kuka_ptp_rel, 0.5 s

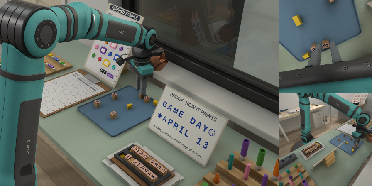R joints 1 12 104 0 64 32, 746 -7 786, 0 0 -100, 54 84 0, 25. Camera -314 -647 1536, 72 44 -53, 53 -85 2

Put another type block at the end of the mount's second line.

PTP_REL {A1 -0.01, A2 0.60, A3 0.80, A4 0.00, A5 -1.41, A6 0.01}
